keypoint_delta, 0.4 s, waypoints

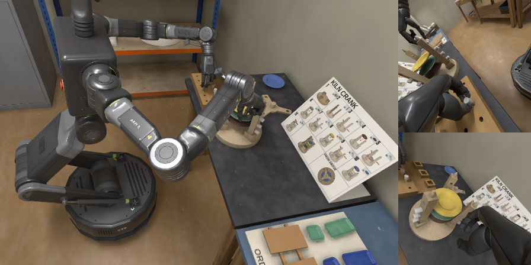R 241 667 727, 0 100 0, 78 0 63, 20, tips 15 29 124, 24 64 126, 6 64 126, -10 41 66, -22 39 59. L 110 793 1073, 1 100 0, -15 0 99, 8, tips 15 -36 124, 23 -60 126, 6 -59 125, -10 -40 63, -21 -39 57. Base. Camera 1669, 8 73 68, 99 -11 0

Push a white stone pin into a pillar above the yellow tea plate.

R500500500503500503496500497t500500500i500500500m500500500r500500500l500500500 L461461465541495507536497524t500493498i499505498m500504498r500500497l500500497 B500500500
